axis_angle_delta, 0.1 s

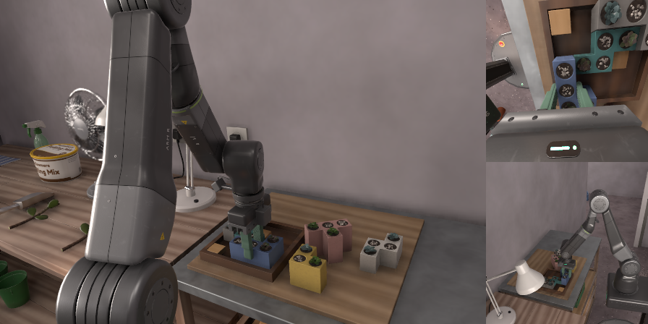R 445 -18 65, 0 1 -100, 99 -15 0, 35. Camera -231 -343 567, 84 41 -36, 41 -91 -9

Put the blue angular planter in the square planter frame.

position: 0.0 -0.1 -0.1; gripper: 4.5
